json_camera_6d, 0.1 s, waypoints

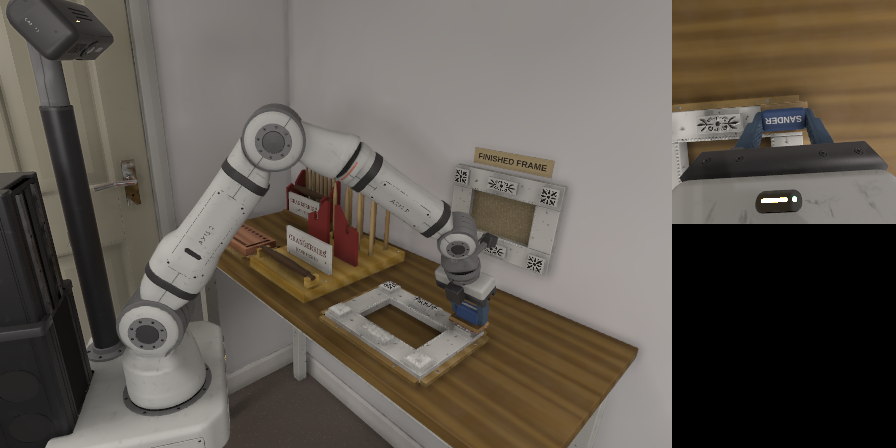R 288 189 912, 29 75 59, 66 29 -69, 55. Base. Camera 564, 2 -93 -36
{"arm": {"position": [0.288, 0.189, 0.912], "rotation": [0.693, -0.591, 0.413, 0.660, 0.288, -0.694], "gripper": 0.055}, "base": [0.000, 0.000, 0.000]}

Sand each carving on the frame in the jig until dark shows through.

{"arm": {"position": [0.304, 0.205, 0.898], "rotation": [0.692, -0.590, 0.416, 0.660, 0.284, -0.695], "gripper": 0.046}, "base": [0.000, 0.000, 0.000]}
